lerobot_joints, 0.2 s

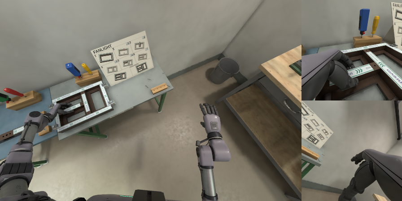R joints -32 8 129 0 -23 0, 402 -292 197, 61 -5 -79, 79 14 60, 96, tips 15 -12 123, 26 105 124, 5 106 125, -16 106 122, -40 102 103. L joints -2 52 56 109 -36 -22, 415 621 45, 28 -50 -82, -88 -48 -1, 25, tips 15 -27 124, 22 -67 125, 5 -66 125, -12 -66 122, -32 -64 109. Torso joints 608. Base. Camera 216 4 845, 36 3 -93, 8 -100 0
{"right_j1.pos": -31.5, "right_j2.pos": 8.4, "right_j3.pos": 128.8, "right_j4.pos": -0.2, "right_j5.pos": -22.6, "right_j6.pos": 0.1, "right_grip.pos": 100, "right_thumb_x.pos": 15.0, "right_thumb_y.pos": -12.1, "right_thumb_z.pos": 123.1, "right_index_x.pos": 25.9, "right_index_y.pos": 105.4, "right_index_z.pos": 124.4, "right_middle_x.pos": 5.0, "right_middle_y.pos": 106.3, "right_middle_z.pos": 125.3, "right_ring_x.pos": -16.1, "right_ring_y.pos": 106.2, "right_ring_z.pos": 121.7, "right_little_x.pos": -39.7, "right_little_y.pos": 102.0, "right_little_z.pos": 103.2, "left_j1.pos": -2.4, "left_j2.pos": 52.5, "left_j3.pos": 56.3, "left_j4.pos": 109.2, "left_j5.pos": -35.9, "left_j6.pos": -21.5, "left_grip.pos": 26, "left_thumb_x.pos": 15.0, "left_thumb_y.pos": -26.6, "left_thumb_z.pos": 124.3, "left_index_x.pos": 22.2, "left_index_y.pos": -66.5, "left_index_z.pos": 125.2, "left_middle_x.pos": 5.0, "left_middle_y.pos": -66.3, "left_middle_z.pos": 125.2, "left_ring_x.pos": -12.4, "left_ring_y.pos": -65.6, "left_ring_z.pos": 121.5, "left_little_x.pos": -31.7, "left_little_y.pos": -64.5, "left_little_z.pos": 109.4, "t1.pos": 607.9, "forward.pos": 0.0, "left.pos": 0.0, "turn_left.pos": 0.0}

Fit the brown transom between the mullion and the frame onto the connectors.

{"right_j1.pos": -31.5, "right_j2.pos": 8.5, "right_j3.pos": 128.8, "right_j4.pos": -0.2, "right_j5.pos": -22.6, "right_j6.pos": 0.2, "right_grip.pos": 100, "right_thumb_x.pos": 15.0, "right_thumb_y.pos": -12.0, "right_thumb_z.pos": 123.1, "right_index_x.pos": 25.9, "right_index_y.pos": 105.4, "right_index_z.pos": 124.4, "right_middle_x.pos": 5.0, "right_middle_y.pos": 106.3, "right_middle_z.pos": 125.3, "right_ring_x.pos": -16.1, "right_ring_y.pos": 106.2, "right_ring_z.pos": 121.8, "right_little_x.pos": -39.7, "right_little_y.pos": 102.0, "right_little_z.pos": 103.2, "left_j1.pos": -2.0, "left_j2.pos": 52.3, "left_j3.pos": 55.7, "left_j4.pos": 109.1, "left_j5.pos": -36.1, "left_j6.pos": -21.9, "left_grip.pos": 10, "left_thumb_x.pos": 16.1, "left_thumb_y.pos": -49.6, "left_thumb_z.pos": 117.3, "left_index_x.pos": 21.2, "left_index_y.pos": -55.6, "left_index_z.pos": 122.2, "left_middle_x.pos": 5.0, "left_middle_y.pos": -60.4, "left_middle_z.pos": 123.4, "left_ring_x.pos": -12.5, "left_ring_y.pos": -63.0, "left_ring_z.pos": 120.8, "left_little_x.pos": -33.7, "left_little_y.pos": -62.2, "left_little_z.pos": 109.4, "t1.pos": 607.6, "forward.pos": 0.1, "left.pos": -0.1, "turn_left.pos": 0.0}
